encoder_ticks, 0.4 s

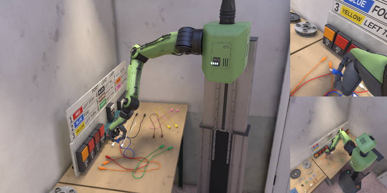R joints -54 65 103 -37 124, 234 -491 113, 13 20 -97, 48 -87 -11, 1, tips 18 34 106, 19 56 108, 7 45 63, -10 43 56. Torso joints 919. Base. Camera 1232 218 877, -81 -43 -39, -45 89 -4
1429,2784,3220,1629,3457,1,18,34,106,19,56,108,7,45,63,-10,43,56,919,0,0,2048

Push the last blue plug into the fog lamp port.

1429,2785,3222,1626,3457,0,19,44,101,21,46,102,7,45,63,-10,43,56,919,6,0,1959
